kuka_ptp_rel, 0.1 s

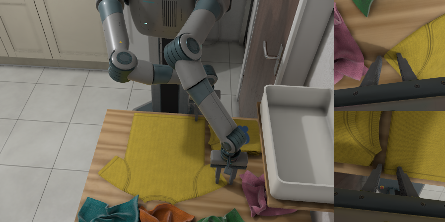R joints 76 -19 -107 91 -104 78 -74, 357 240 14, 0 -1 -100, 13 -99 1, 42. L joints 96 -14 134 80 -107 -50 -51, 661 369 14, 0 0 -100, 13 -99 0, 42. Torso joints 724. Base. Camera 1395 308 1184, -66 -15 -74, -21 98 -1

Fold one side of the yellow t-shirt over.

R: PTP_REL {A1 0.14, A2 0.21, A3 0.06, A4 0.31, A5 0.09, A6 0.11, A7 0.05}
R: GRIP(28.4)
L: PTP_REL {A1 0.18, A2 -0.14, A3 0.06, A4 0.32, A5 0.10, A6 -0.01, A7 -0.16}
L: GRIP(28.0)
